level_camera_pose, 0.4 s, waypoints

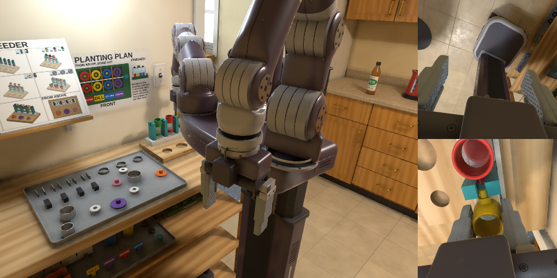R -134 517 1391, 1 100 0, -67 1 75, 35. L 52 323 398, 0 100 0, -79 0 61, 94. Base. Camera 1538, 1 42 91, 100 -3 0
R467629598501600500433501575035 L513581349500600500421500561094 B500500500

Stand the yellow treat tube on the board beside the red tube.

R467630598501600500433501575000 L513581349500600500421501561094 B500500501
